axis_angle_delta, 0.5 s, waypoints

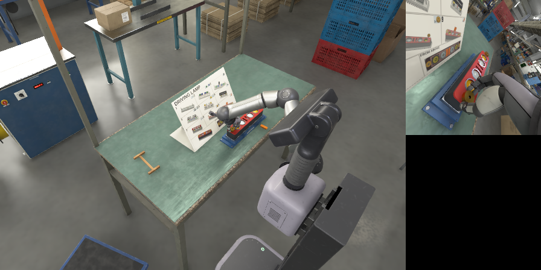R 500 -299 895, 0 0 -100, -7 -100 0, 25, tips 13 19 105, 20 56 105, 5 57 104, -9 36 47. Base. Camera -42 548 1915, 45 -51 -74, -74 -67 1

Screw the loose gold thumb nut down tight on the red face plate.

position: -0.1 0.1 0.1; rotation: 0.00 0.00 1.00 59.4; gripper: 3.3; thumb: 0.0 -0.3 0.0; index: 0.0 0.6 0.0; middle: 0.1 0.5 0.1; ring: 0.0 -0.2 0.8
base: 0.0 0.0 0.0
